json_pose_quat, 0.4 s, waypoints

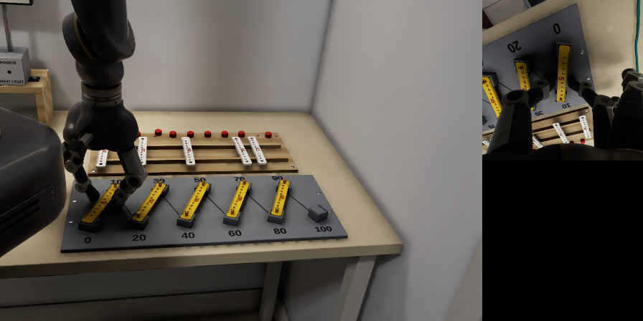R 384 77 30, 0 2 -100, -27 96 2, 23, tips 0 -25 177, 30 111 167, 0 21 179, -30 111 168. Camera -144 -406 520, 79 35 -50, 45 -89 10
{"arm": {"position": [0.384, 0.077, 0.030], "rotation": [0.001, 0.134, -0.991, -0.012], "gripper": 0.023, "thumb": [0.000, -0.025, 0.177], "index": [0.030, 0.111, 0.167], "middle": [0.000, 0.021, 0.179], "ring": [-0.030, 0.111, 0.168]}}

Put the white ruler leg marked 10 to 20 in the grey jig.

{"arm": {"position": [0.422, 0.089, 0.066], "rotation": [-0.001, 0.159, -0.987, -0.013], "gripper": 0.026, "thumb": [0.000, -0.026, 0.176], "index": [0.030, 0.123, 0.158], "middle": [0.000, 0.023, 0.178], "ring": [-0.030, 0.123, 0.158]}}
